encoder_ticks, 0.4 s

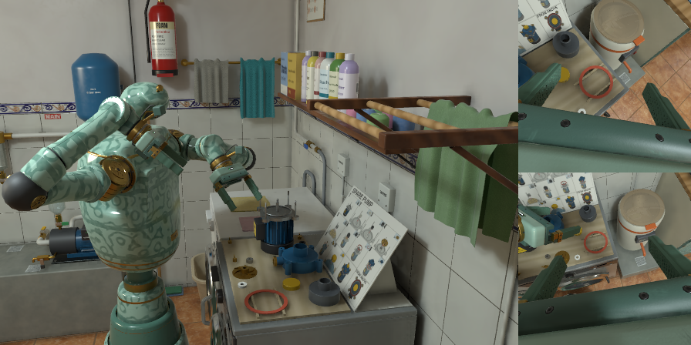R joints 45 100 20 141 -100 100 7, 313 -303 477, 73 15 -67, 28 -95 10, 110. L joints 88 -4 -70 103 83 -119 -73, 452 -144 330, 63 -33 -70, -46 -89 1, 110. Torso joints 373. Base. Camera 767 -1377 797, -21 94 -28, 98 21 0
2564,3184,2270,3653,908,3181,2129,110,3046,2003,1252,3219,2990,696,1215,110,373,0,0,2048

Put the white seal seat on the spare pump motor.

2563,3186,2271,3653,909,3180,2130,110,3019,2038,1247,3245,2994,714,1179,98,373,0,0,2048
